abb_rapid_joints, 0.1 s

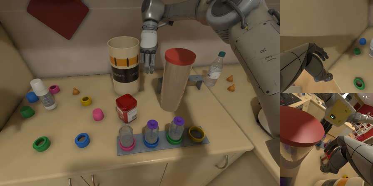R joints 107 33 -128 45 -17 106 35, 656 -129 225, -1 0 -100, -95 31 1, 47, tips 13 19 135, 26 82 135, 7 83 136, -11 43 71. L joints 135 97 -119 124 -96 104 -65, 432 425 282, 0 0 -100, -26 -97 0, 56, tips 13 -15 134, 25 -86 136, 7 -87 135, -11 -44 71. Torso joints 740. Base. Head -8 42. Camera 139 -9 545, 73 -10 -67, -14 -99 0
T_ROB_R: MoveAbsJ [107.3,33.3,-127.7,44.7,-17.2,106.4,34.7], vmax, fine, tool0;
T_ROB_R: g_MoveTo 47.2;
T_ROB_R: Set_thumb [13.4,19.0,134.5];
T_ROB_R: Set_index [25.8,82.2,134.9];
T_ROB_R: Set_middle [7.2,82.8,135.6];
T_ROB_R: Set_ring [-10.5,43.4,70.9];
T_ROB_L: MoveAbsJ [135.2,97.5,-119.1,123.8,-96.3,104.1,-65.0], vmax, fine, tool0;
T_ROB_L: g_MoveTo 55.7;
T_ROB_L: Set_thumb [12.7,-14.8,134.2];
T_ROB_L: Set_index [25.4,-86.5,135.5];
T_ROB_L: Set_middle [7.2,-86.9,135.4];
T_ROB_L: Set_ring [-11.1,-43.7,70.9];
Set_torso [740.2];
Set_base [0.0,0.0,0.0];
Set_head [-7.9,42.0];

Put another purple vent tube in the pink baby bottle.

T_ROB_R: MoveAbsJ [101.9,33.9,-126.7,35.0,-13.2,104.9,44.9], vmax, fine, tool0;
T_ROB_R: g_MoveTo 47.4;
T_ROB_R: Set_thumb [13.6,18.8,134.6];
T_ROB_R: Set_middle [7.2,82.6,135.5];
T_ROB_R: Set_ring [-10.5,43.5,70.5];
T_ROB_L: MoveAbsJ [135.1,97.4,-119.1,123.8,-96.3,104.0,-64.9], vmax, fine, tool0;
T_ROB_L: Set_thumb [13.0,-14.8,134.2];
T_ROB_L: Set_index [25.7,-85.8,135.6];
Set_base [0.1,0.1,0.0];
Set_head [-7.7,41.9];
